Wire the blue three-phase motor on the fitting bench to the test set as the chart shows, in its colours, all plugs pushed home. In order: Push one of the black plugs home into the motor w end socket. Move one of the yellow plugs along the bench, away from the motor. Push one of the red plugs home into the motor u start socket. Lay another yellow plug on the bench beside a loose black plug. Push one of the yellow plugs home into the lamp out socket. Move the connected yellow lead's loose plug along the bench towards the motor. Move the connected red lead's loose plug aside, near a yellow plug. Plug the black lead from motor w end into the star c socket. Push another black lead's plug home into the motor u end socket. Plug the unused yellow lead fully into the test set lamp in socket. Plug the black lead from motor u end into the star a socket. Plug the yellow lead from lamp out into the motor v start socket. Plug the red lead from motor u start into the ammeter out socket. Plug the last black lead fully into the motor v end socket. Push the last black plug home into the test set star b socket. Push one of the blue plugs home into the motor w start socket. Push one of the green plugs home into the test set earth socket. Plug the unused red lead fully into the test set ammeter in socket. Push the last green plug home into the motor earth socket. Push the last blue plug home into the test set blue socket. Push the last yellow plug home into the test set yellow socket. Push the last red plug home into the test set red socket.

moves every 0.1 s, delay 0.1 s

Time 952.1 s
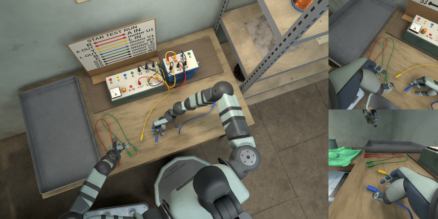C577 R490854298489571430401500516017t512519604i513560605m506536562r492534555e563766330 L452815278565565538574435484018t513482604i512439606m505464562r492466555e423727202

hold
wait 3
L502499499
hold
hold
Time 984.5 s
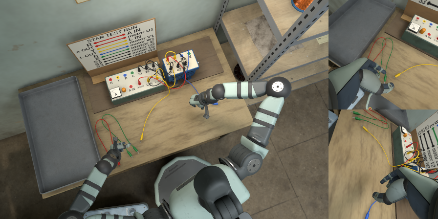C577 R544824328530594485414534539017t512519604i512560605m505536563r492534556e609733322 L453814280566565537574435483018t513482604i512439606m505464562r492466555e423727205

B500500447
B500500438
B500500431
B500500429
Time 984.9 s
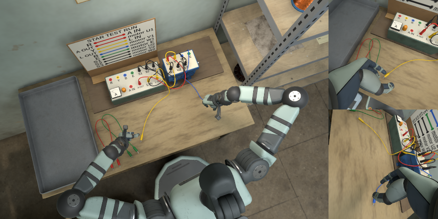C577 R562824327527594480422534552017t512519604i512560605m505536563r492534556e625733311 L465814293571565526571435472018t513482604i512439606m505464562r492466555e423727224

B500500429
B500500432
B500500439
B500500449
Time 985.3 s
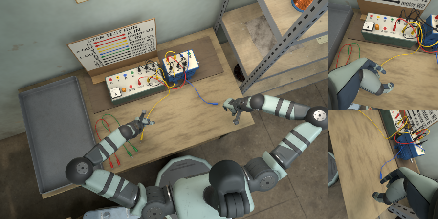C577 R586824321522594475435534568017t512519604i512560605m505536563r492534556e644733291 L484814309575566510563435458018t513482604i512439606m505464562r492466555e428727250

B500500461
B500500475
B500500489
hold
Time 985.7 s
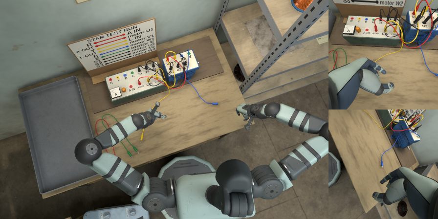C577 R599824315519594472443533575017t512519604i512560605m505536563r492534556e653733278 L496814315575566501557435450018t513482604i512439606m505464562r492466555e433727264

hold
L503500502502503502500t500498501i500504500 B500500500
L508501505503506505500t500499500
L513502508505509508500t500494499i501508498m500500499r500500499
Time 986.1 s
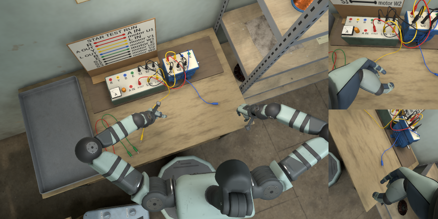C577 R599824315519594472444534576017t512519604i512560605m505536563r492534556e653733278 L497815316575566500557436448017t513482604i512440606m505464562r492466555e434726265

L516503511507511510500t500498500i500501500m500499500r500500501
L517503511507512511500i500499500r500500501
L516503511507513511500m500500501
L516504511507513511500
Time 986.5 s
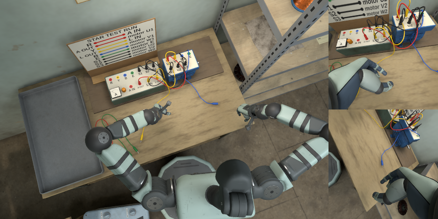C577 R599824315519594472444534576017t512519604i512560605m505536563r492534556e653733278 L503816321564576495556449434013t513478604i513444605m506463562r492466556e444723274

L516505511507513511500
L516505511507513511500r500500499
L515505511507512510500
L515505511507512510500
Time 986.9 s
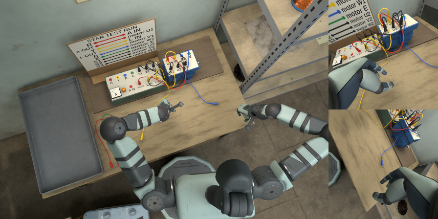C577 R599824315519594472444534576017t512519604i512560605m505536563r492534556e653733278 L509819326549587492548466419013t513479605i513443605m506464563r492466556e457721282

L514505512508512511500
L514505512508513511500
L514506511507513511500
L514507511507512511500
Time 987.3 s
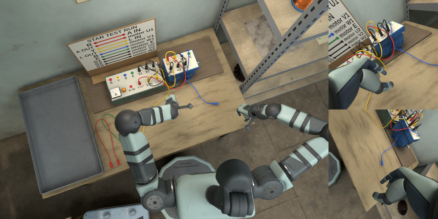C577 R599824315519594472444534576017t512519604i512560605m505536563r492534556e653733278 L515822332533594494535482408013t513479605i513443605m506464563r492466555e469721288

L514507511507512510500
L514507511507513510500
L513507511507513511500
L512507512508512511500
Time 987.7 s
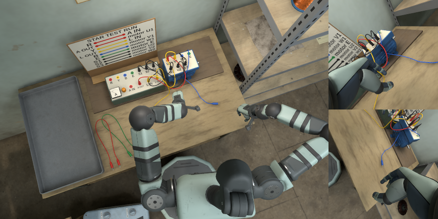C577 R600824315519594472444534576017t512519604i512560605m505536563r492534556e653733278 L521825338516599499519496402013t513479605i513443605m506464563r492466555e481723292

L512507512508512510500
L512508511507513510500e520513506
L512508511507512511500e519513505
L512509511507512511500e521513504
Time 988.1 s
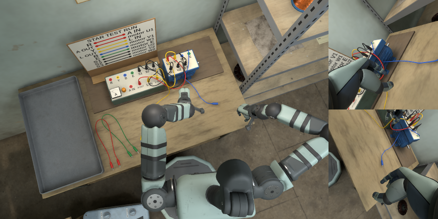C577 R600824315519594472444534576017t512519604i512560605m505536563r492534556e653733278 L526828344500600509499509400013t513479605i513443605m506464563r492466555e491727294

L511509511507513511500e521513503
L511509511507513510500e521512502
L511509511507513510500e519514502
L510510511508513511500e513517503
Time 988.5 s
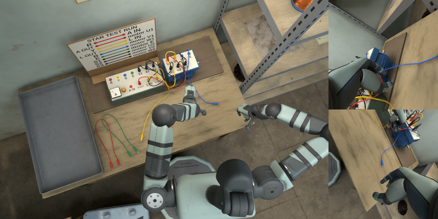C577 R600824315519594472444534576017t512519604i512560605m505536563r492534556e653733278 L531833350486597520477517404013t513479605i513443605m506464563r492466555e500732295

L509511512508513511500e508520504
L508511512507512510500e503520504
L507511512507512510500e503521504
L506511512507513511500e504520503
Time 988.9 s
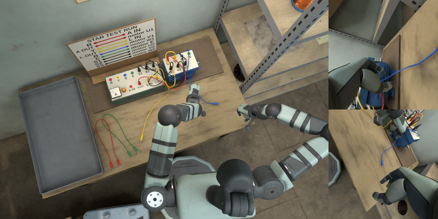C577 R600824315519594472444534576017t512519604i512560605m505536563r492534556e653733278 L536837356476591534456521413013t513479605i513443605m506464563r492466555e504740297

L506512511507513511500e504520502
L505511510507511509500e502520502
L503511509506510508500e500519502
L501512510504507505500e497519501
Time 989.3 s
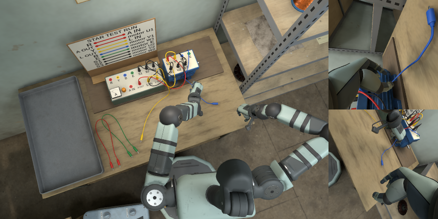C577 R600824315519594472444534576017t512519604i512560605m505536563r492534556e653733278 L538843362470582548437521425013t513479605i513443605m506464563r492466555e505748298

L498512509e495520503
L498507505e496513501
L499501501e498505501
L499499499501500500500e499503501
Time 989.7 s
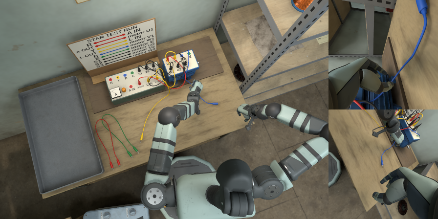C577 R599824315519594472444534576017t512519604i512560605m505536563r492534556e653733278 L538847366469579553432520430013t513479605i513443605m506464563r492466555e504755299

hold
hold
hold
hold
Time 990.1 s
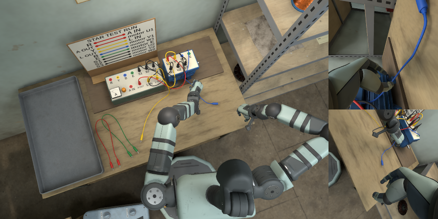C577 R600824315519594472444534576017t512519604i512560605m505536563r492534556e653733278 L538847366469579553432521430013t513479605i513443605m506464563r492466555e503755299

hold
hold
hold
L498499499
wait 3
L499502500
L498505502e496509501
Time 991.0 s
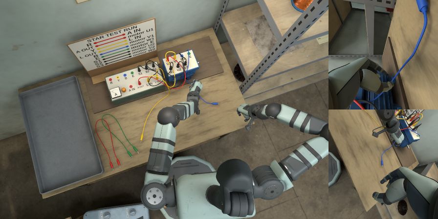C577 R600824315519594472444534576017t512519604i512560605m505536563r492534556e653733278 L538847367469579553432521430013t513479605i513443605m506464563r492466555e503755299

L497509505e492516501
L496512507
L496512507
L497510505
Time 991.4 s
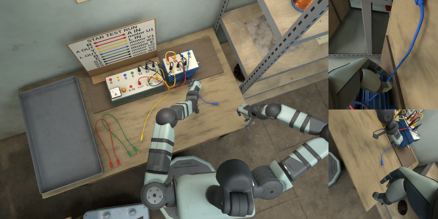C577 R600824315519594472444534576017t512519604i512560605m505536563r492534556e653734278 L537852369469579553432521430013t513479605i513443605m506464563r492466555e501761299

L497508503
L497505502
L498502501
hold
